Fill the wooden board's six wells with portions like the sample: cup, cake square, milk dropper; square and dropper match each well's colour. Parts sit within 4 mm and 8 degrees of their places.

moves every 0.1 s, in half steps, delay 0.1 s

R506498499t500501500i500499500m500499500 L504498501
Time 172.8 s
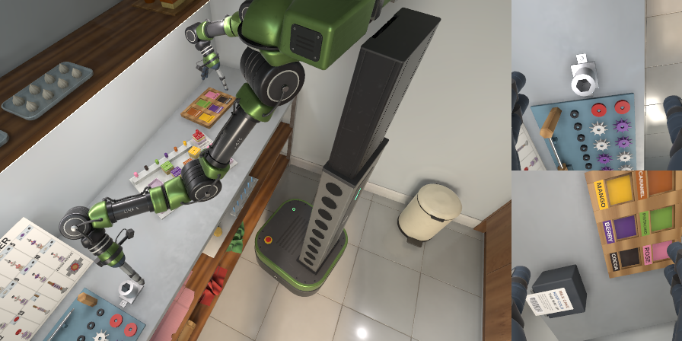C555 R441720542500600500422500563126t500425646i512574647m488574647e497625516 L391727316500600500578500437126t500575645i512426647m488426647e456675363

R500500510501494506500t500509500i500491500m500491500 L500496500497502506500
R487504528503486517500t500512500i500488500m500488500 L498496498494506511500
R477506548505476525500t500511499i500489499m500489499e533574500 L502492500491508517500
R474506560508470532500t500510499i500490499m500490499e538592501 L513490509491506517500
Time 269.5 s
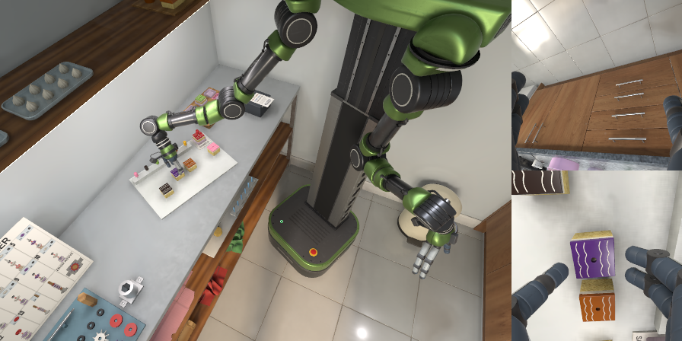C555 R399763440500600500429500570054t500464645i512535646m488535647e470689466 L634726321509590458583516553126t500575645i512426647m488426647e597707412

R502528500t500505500i500495500m500495500
R502520500t500505500i500495500m500495500
R502510500t500505500i500495500m500495500
Rt500505500i500495500m500495500
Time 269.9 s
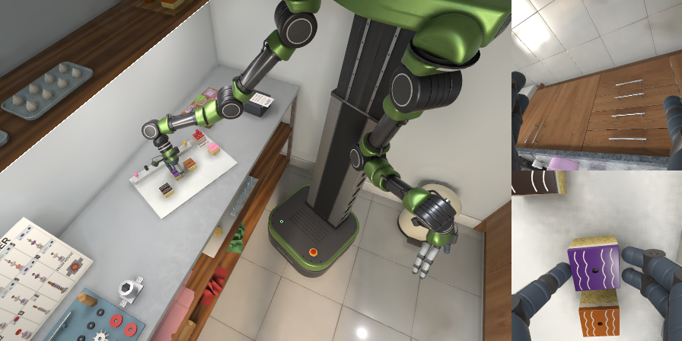C555 R399768440500600500429500571046t500468645i512531647m488531647e469688466 L634726321509590458583516553126t500575645i512426647m488426647e597707412

R502500500t500501500i500499500m500499500
Rt500502499i500498499m500498499
hold
R502496500t500504499i500497499m500497499
R502476502i500498500
R505450507500504500500
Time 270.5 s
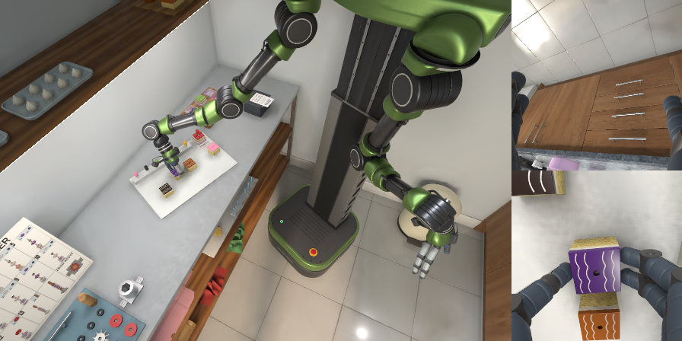C555 R399768440500600500429500571041t500470645i512529646m488529646e469688465 L634726321509590458583516553126t500575645i512426647m488426647e597707412

R509422528500514500500m500497500
R517408552500528500500
R523414582500548500500
R530428601500564500500
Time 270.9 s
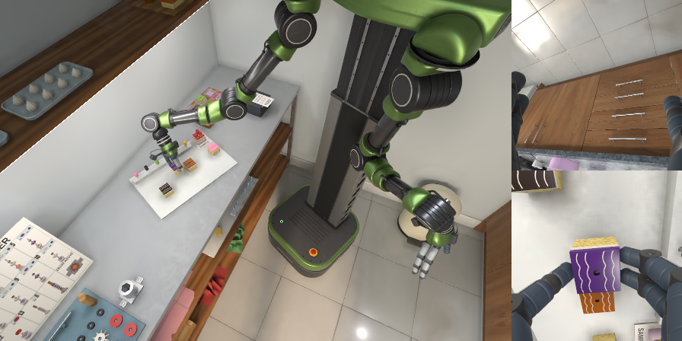C555 R400758443500600500434500576040t500471645i512528646m488528647e474692468 L634726321509590458583516553126t500575645i512426647m488426647e597707412

R532448610500578498500
R532464610500584498500
R531476606500586498500
R531482606500586500500
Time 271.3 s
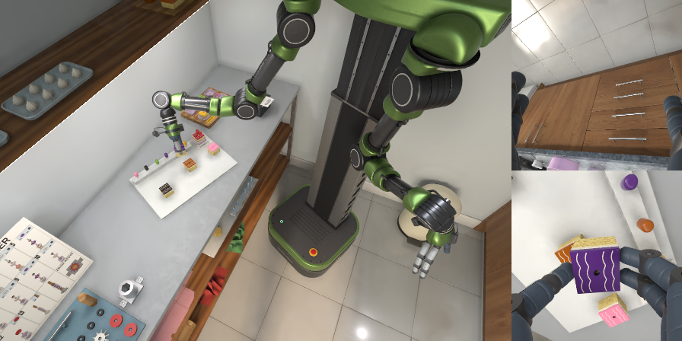C555 R405748461500600499471500596040t500471645i512528646m488528647e486699476 L634726321509590458583516553126t500575645i512426647m488426647e597707412

R531488606500588500500
R530492608502588500500
R530494608502588500500
R530496608502586500500
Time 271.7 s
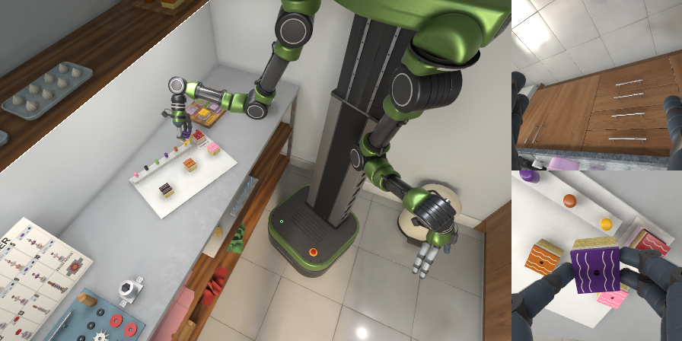C555 R410745479500600499522501597039t500471645i512528646m488528647e497704481 L634726321509590458583516553126t500575645i512426647m488426647e597707412

R530498608500586500500
R530498608500586500500
R530498608502586500500
R532500608502586500500
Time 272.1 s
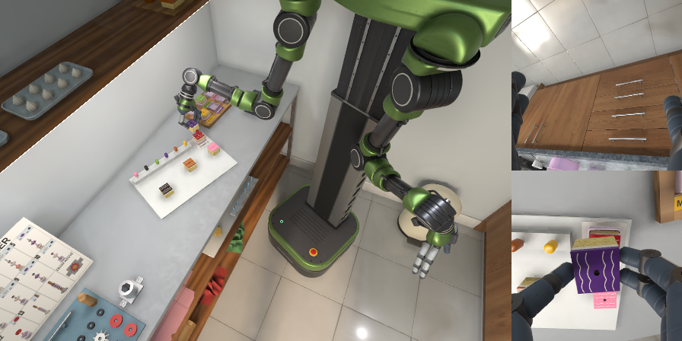C555 R415745498500600499567501574039t500472645i512528646m488528647e506706483 L634726321509590458583516553126t500575645i512426647m488426647e597707412

R530500608502586500500
R530502608502588500500
R530502608502588498500
R530504608502586498500
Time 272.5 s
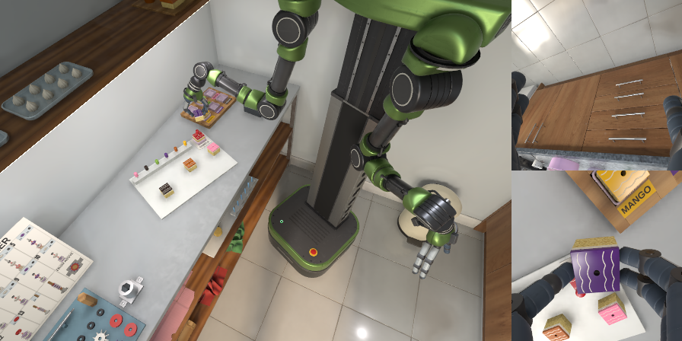C555 R420745516500600499595500531039t500472645i512528646m488528647e511707483 L634726321509590458583516553126t500575645i512426647m488426647e597707412

R532508610502586498500
R531514614502584500500
R533522616502576500500
R531530614502562500500
